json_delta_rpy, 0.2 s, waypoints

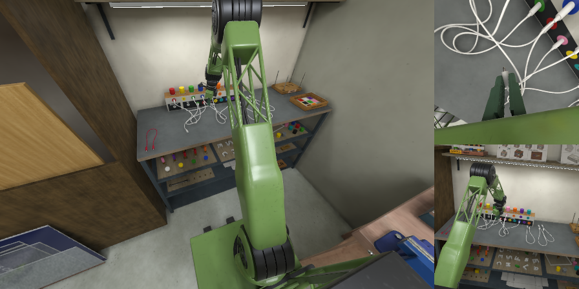R 943 -81 104, 20 9 -98, 85 -51 12, 10. Base. Camera 17 169 648, 67 -23 -71, -32 -95 0

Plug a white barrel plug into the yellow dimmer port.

{"arm": {"position": {"x": 18.7, "y": -31.0, "z": 5.2}, "rotation": {"roll": 3.0, "pitch": -3.0, "yaw": -16.9}, "grip": 0.00}, "base": {"forward": -0.1, "left": 0.0, "turn_left": 0.0}}
